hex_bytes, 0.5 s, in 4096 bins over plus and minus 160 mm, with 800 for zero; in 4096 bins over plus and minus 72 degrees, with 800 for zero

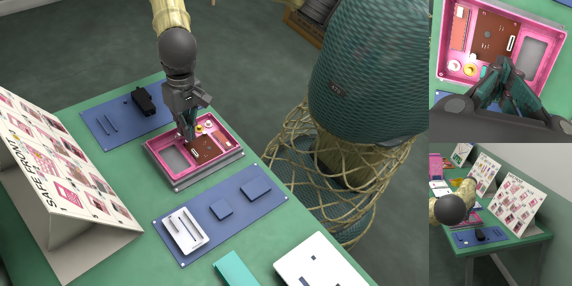R -9 747 633, 12 98 -16, -81 0 -58, 0. Camera 799, 7 78 62, 100 -8 0

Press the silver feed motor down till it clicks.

8077FD7D77FB7F7800FFF
